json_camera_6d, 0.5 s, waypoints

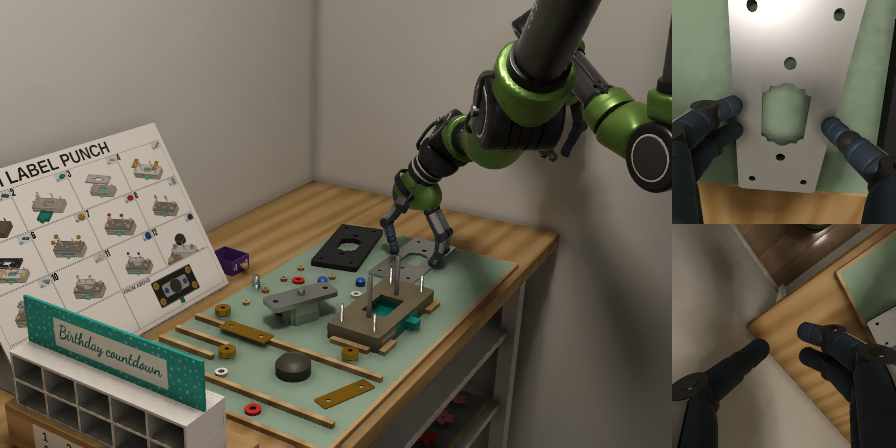R 404 -136 1514, -1 93 37, -88 16 -44, 23, tips 0 -21 146, 12 19 147, -12 20 147. L 142 50 1505, -1 93 36, -85 -20 48, 64, tips 0 40 145, 12 -41 147, -12 -41 147. Base. Camera 630, 2 -93 -37
{"right": {"position": [0.404, -0.136, 1.514], "rotation": [0.473, 0.335, -0.815, -0.881, 0.164, -0.444], "gripper": 0.023, "thumb": [0.000, -0.021, 0.146], "index": [0.012, 0.019, 0.147], "middle": [-0.012, 0.020, 0.147]}, "left": {"position": [0.142, 0.050, 1.505], "rotation": [-0.520, 0.304, -0.798, -0.854, -0.196, 0.482], "gripper": 0.064, "thumb": [0.000, 0.040, 0.145], "index": [0.012, -0.041, 0.147], "middle": [-0.012, -0.041, 0.147]}, "base": [0.000, 0.000, 0.000]}

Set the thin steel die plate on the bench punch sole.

{"right": {"position": [0.404, -0.136, 1.513], "rotation": [0.479, 0.341, -0.809, -0.878, 0.165, -0.450], "gripper": 0.023, "thumb": [0.000, -0.021, 0.146], "index": [0.012, 0.020, 0.147], "middle": [-0.012, 0.019, 0.147]}, "left": {"position": [0.141, -0.022, 1.467], "rotation": [-0.528, 0.303, -0.793, -0.849, -0.214, 0.484], "gripper": 0.050, "thumb": [0.000, 0.003, 0.133], "index": [0.012, -0.011, 0.140], "middle": [-0.012, -0.011, 0.140]}, "base": [0.000, 0.000, 0.000]}
